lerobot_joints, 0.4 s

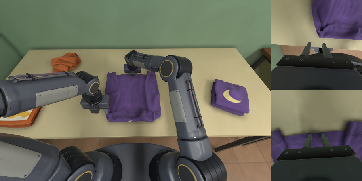R joints -19 71 6 55 -41 50 43, 664 19 19, 31 0 -95, 0 -100 0, 32. L joints -33 6 -16 129 -22 52 32, 306 169 137, 1 0 -100, 0 -100 0, 40. Torso joints 476. Base. Head 0 54. Camera 46 1 679, 58 0 -81, 0 -100 0
{"right_j1.pos": -18.5, "right_j2.pos": 70.7, "right_j3.pos": 6.4, "right_j4.pos": 55.4, "right_j5.pos": -41.2, "right_j6.pos": 50.1, "right_j7.pos": 42.8, "right_grip.pos": 29, "left_j1.pos": -32.8, "left_j2.pos": 6.1, "left_j3.pos": -16.1, "left_j4.pos": 129.4, "left_j5.pos": -22.4, "left_j6.pos": 52.4, "left_j7.pos": 31.8, "left_grip.pos": 36, "t1.pos": 475.6, "forward.pos": 0.0, "left.pos": 0.0, "turn_left.pos": 0.0, "pan.pos": -0.1, "tilt.pos": 54.3}

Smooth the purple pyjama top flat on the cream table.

{"right_j1.pos": -18.3, "right_j2.pos": 71.4, "right_j3.pos": 6.3, "right_j4.pos": 54.8, "right_j5.pos": -41.2, "right_j6.pos": 49.9, "right_j7.pos": 42.6, "right_grip.pos": 29, "left_j1.pos": -32.8, "left_j2.pos": 6.1, "left_j3.pos": -16.1, "left_j4.pos": 129.3, "left_j5.pos": -22.4, "left_j6.pos": 52.4, "left_j7.pos": 31.7, "left_grip.pos": 36, "t1.pos": 475.6, "forward.pos": 0.0, "left.pos": -0.1, "turn_left.pos": 0.0, "pan.pos": -0.1, "tilt.pos": 54.3}
